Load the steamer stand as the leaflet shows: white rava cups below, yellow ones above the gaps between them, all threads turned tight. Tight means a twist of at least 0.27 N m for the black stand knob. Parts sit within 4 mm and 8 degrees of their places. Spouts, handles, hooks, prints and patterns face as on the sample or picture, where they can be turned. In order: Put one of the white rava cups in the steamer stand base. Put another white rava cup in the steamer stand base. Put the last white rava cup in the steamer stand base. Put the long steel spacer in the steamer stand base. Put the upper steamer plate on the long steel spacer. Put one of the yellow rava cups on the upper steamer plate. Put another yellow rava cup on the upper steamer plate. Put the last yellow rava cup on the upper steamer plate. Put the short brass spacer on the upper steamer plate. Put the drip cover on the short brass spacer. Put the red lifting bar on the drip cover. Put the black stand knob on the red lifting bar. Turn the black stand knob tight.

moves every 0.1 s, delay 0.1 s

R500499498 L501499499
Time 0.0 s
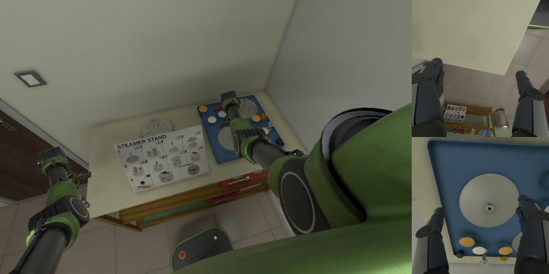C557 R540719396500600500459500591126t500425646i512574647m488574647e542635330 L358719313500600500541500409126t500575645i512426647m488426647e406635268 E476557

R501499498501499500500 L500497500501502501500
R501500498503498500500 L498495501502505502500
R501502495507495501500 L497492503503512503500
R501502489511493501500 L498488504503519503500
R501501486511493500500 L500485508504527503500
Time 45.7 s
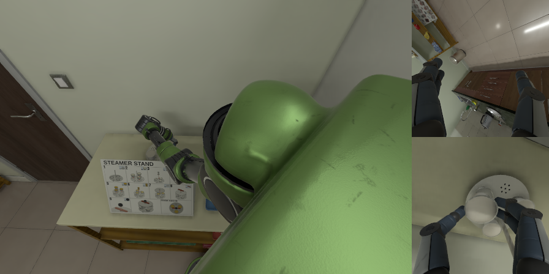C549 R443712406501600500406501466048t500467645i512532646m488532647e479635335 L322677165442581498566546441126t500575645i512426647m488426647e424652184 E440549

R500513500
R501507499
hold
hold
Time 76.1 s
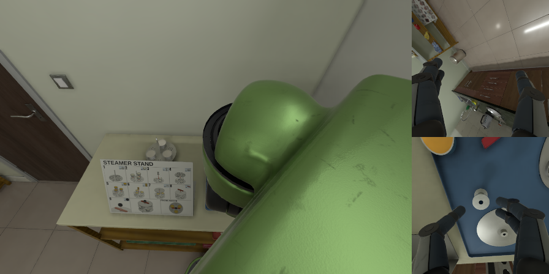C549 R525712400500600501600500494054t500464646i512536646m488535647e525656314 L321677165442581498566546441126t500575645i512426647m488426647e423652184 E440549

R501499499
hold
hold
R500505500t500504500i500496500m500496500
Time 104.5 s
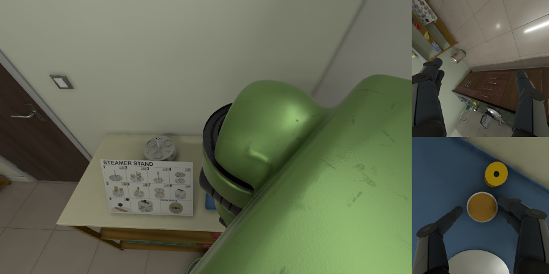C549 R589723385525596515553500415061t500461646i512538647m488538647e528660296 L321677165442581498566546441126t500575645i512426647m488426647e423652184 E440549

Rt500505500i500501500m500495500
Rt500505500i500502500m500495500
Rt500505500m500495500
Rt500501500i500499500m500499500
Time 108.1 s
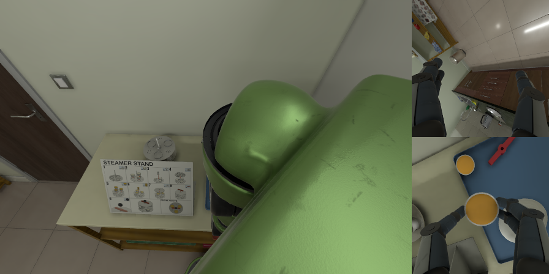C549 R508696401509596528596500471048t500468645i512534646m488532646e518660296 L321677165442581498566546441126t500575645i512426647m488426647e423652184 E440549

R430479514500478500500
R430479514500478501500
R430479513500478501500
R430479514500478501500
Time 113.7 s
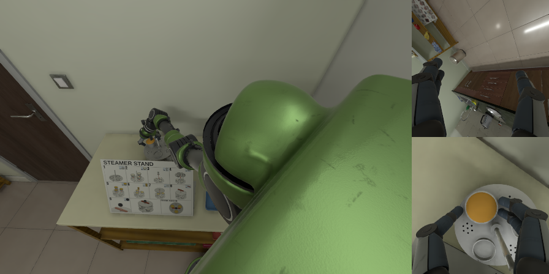C549 R416707419484596525582499558063t500460645i512540647m488539647e483630344 L322677165442581498566546441126t500575645i512426647m488426647e424652184 E440549

hold
hold
R501491498
R501481498
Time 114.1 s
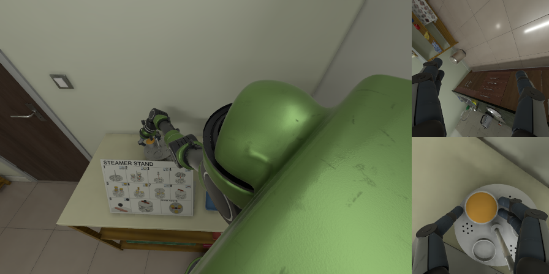C549 R416708419484596525582499558062t500460645i512540647m488539647e483630344 L322677165442581498566546441126t500575645i512426647m488426647e424652184 E440549

R499467494499501500500
R497457488498504500500
R492452478496510499500
R487452470494516499500
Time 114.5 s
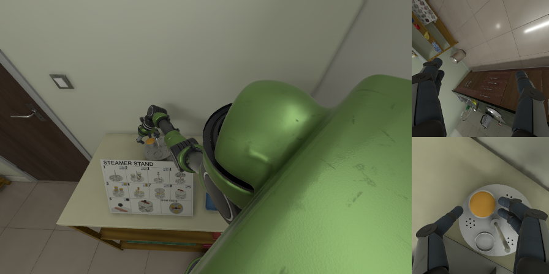C549 R416698417484596524583499556062t500460645i512540647m488539647e484635339 L322677165442581498566546441126t500575645i512426647m488426647e424652184 E440549

R484457465492521499500
R484462464491524498500
R484467463491524498500
R484470464491525499500
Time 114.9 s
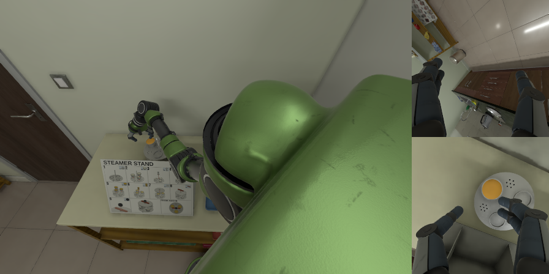C549 R411685407491598519593501537062t500460645i512540647m488539647e483639332 L322677165442581498566546441126t500575645i512426647m488426647e424652184 E440549

R484474464491525499500
R483474464491525499500
R483475462491524499500
R483474461491524499500
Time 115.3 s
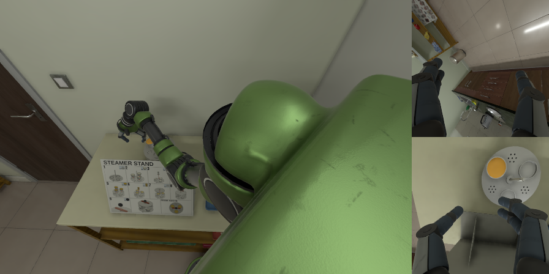C549 R406678397496599512599502514062t500460645i512540647m488539647e481641328 L322677165442581498566546441126t500575645i512426647m488426647e424652184 E440549

R483475462492522499500
R484476464492519499500
R487480470494515499500
R490484477496511499500
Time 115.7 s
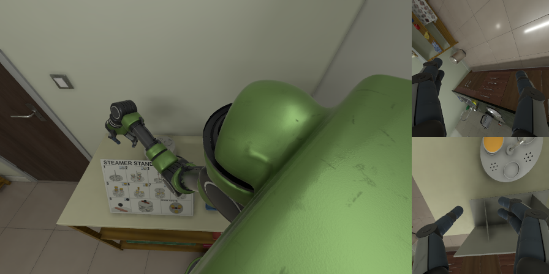C549 R401669384499600503599501488062t500460645i512540647m488539647e477642323 L322677165442581498566546441126t500575645i512426647m488426647e424652184 E440549

R494490486
R498495493499503500500
R500498497
hold
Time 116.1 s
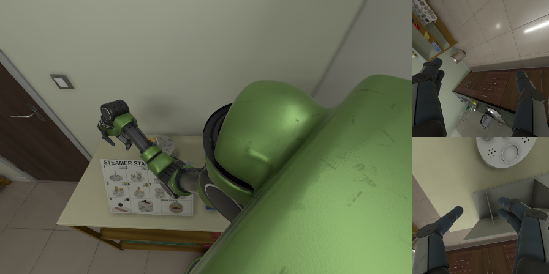C549 R398666379500600500598500480062t500460645i512540647m488539647e476642322 L322677165442581498566546441126t500575645i512426647m488426647e424652184 E440549

hold
hold
hold
hold
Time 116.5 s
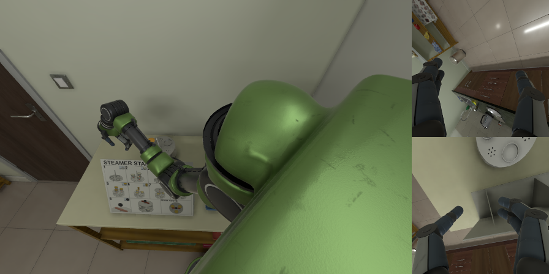C549 R398666379500600500598500480062t500460645i512540647m488539647e476642322 L322677165442581498566546441126t500575645i512426647m488426647e424652184 E440549

R502499501
hold
hold
hold
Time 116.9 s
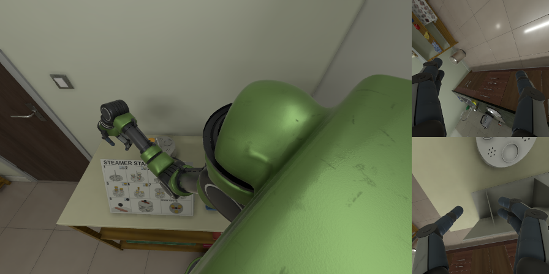C549 R398666379500600500598500480062t500460645i512540647m488539647e476642322 L322677165442581498566546441126t500575645i512426647m488426647e424652184 E440549

hold
B500500497
B502501489
B504503477
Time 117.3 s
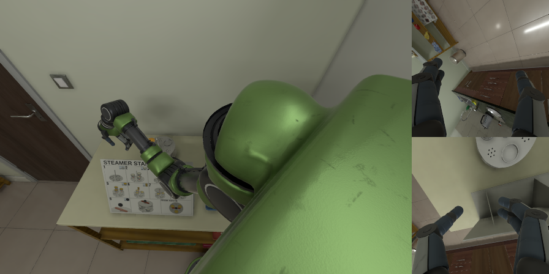C549 R399666380500600500598500480062t500460645i512540647m488539647e477642323 L321677166442581498566546440126t500575645i512426647m488426647e423652185 E440549

B506505465
B507506454
R500500500 B509507444
B510507436
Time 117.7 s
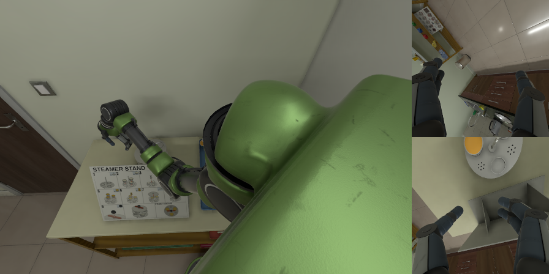C549 R403666384500600500597500476062t500460645i512540647m488539647e480642324 L318678172442581500564546438126t500575645i512426647m488426647e419652189 E440549

B511508429
B512508424
B512509422
B512509422
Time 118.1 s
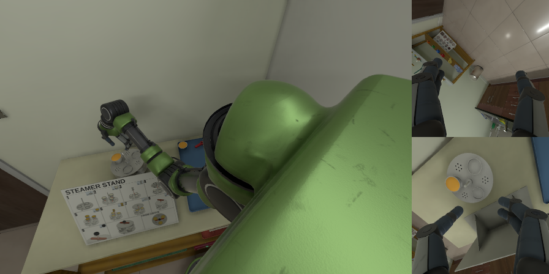C549 R406666386500600500597500474062t500460645i512540647m488539647e482642325 L317677176442581501563546437126t500575645i512426647m488426647e418652192 E440549

B512509423
B512509426
B511508431
B510507438
